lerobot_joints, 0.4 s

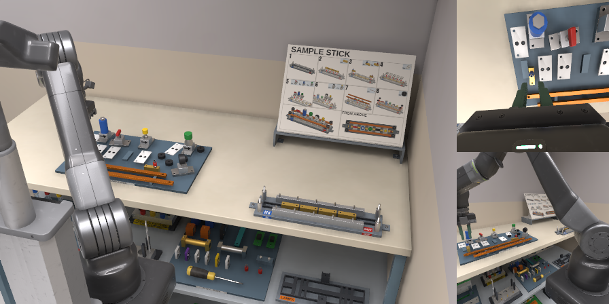R joints -41 46 66 0 68 42, 549 342 91, 0 -1 -100, -1 -100 1, 22. Torso joints 466. Base. Camera -699 -518 933, 81 23 -54, 26 -96 -1
{"j1.pos": -41.2, "j2.pos": 46.5, "j3.pos": 65.7, "j4.pos": -0.1, "j5.pos": 68.1, "j6.pos": 41.8, "grip.pos": 20, "t1.pos": 465.6, "forward.pos": 0.0, "left.pos": 0.0, "turn_left.pos": 0.0}

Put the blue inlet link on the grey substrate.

{"j1.pos": -41.3, "j2.pos": 47.5, "j3.pos": 65.8, "j4.pos": 0.2, "j5.pos": 66.7, "j6.pos": 42.3, "grip.pos": 20, "t1.pos": 465.6, "forward.pos": 0.0, "left.pos": 0.0, "turn_left.pos": 0.0}
